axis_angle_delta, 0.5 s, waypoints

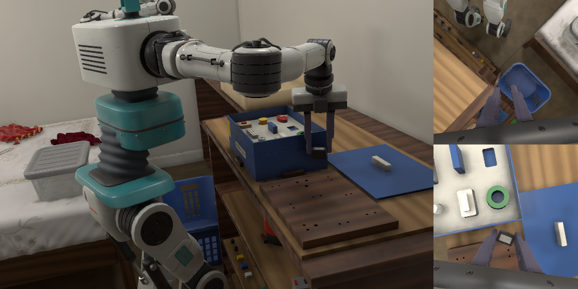R 335 -426 95, 11 11 -99, 71 -70 0, 40. L 375 319 215, 0 0 -100, -46 89 0, 25. Base. Camera -472 -1097 510, 54 76 -35, 79 -61 -10

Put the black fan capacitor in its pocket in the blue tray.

right position: 0.0 0.2 8.4; rotation: -0.05 0.52 0.85 0.6; gripper: 0.1
base: 0.0 0.0 0.0
